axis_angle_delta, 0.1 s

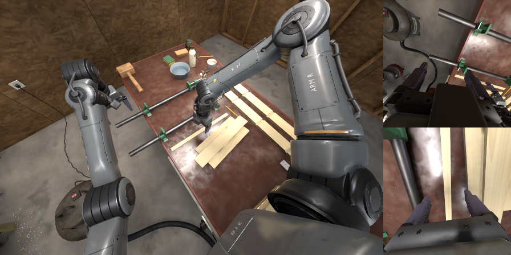R 432 -327 70, 0 1 -100, -100 -1 0, 82. L 648 -22 265, 0 0 -100, 0 -100 0, 94. Base. Camera 207 -44 725, 34 -32 -88, -68 -74 0

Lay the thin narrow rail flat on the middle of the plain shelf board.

right position: -0.1 -0.1 -2.5; rotation: 0.00 0.02 -1.00 4.8; gripper: 4.2
left position: 0.0 0.0 0.0
base: 0.0 0.0 0.0
